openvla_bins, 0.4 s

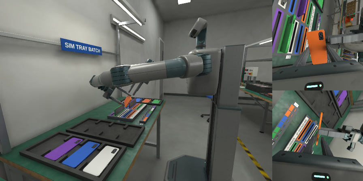R -35 16 945, -55 83 7, -82 -52 -23, 30. L -73 70 917, 82 52 23, 55 -83 -7, 75. Base. Camera 1193, -2 -98 -19

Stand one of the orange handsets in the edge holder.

116 146 129 128 128 128 60 128 128 128 128 128 128 128 128 128 128
